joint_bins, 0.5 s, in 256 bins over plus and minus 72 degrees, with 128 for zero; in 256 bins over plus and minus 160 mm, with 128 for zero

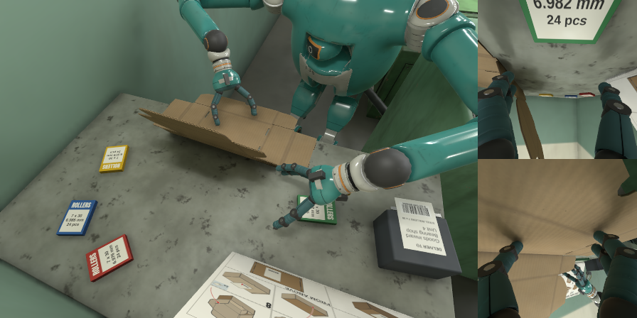R joints 71 87 -48 132 -105 42 109, 478 -149 822, 39 55 -74, -77 64 7, 110, tips 0 -64 146, 12 63 147, -12 63 147. L joints 94 66 -61 84 -69 49 54, 662 128 853, 31 -66 -68, 90 43 0, 126, tips 0 75 146, 12 -74 147, -12 -74 146. Torso joints 353. Base. Camera 920 217 1378, -45 -37 -81, -58 81 -5

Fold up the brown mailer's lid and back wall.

128 128 128 128 128 128 128 192 128 128 128 128 128 128 128 128 128 139 124 116 130 112 142 136 255 128 128 128 128 128 128 128 128 128 128 128 128 128
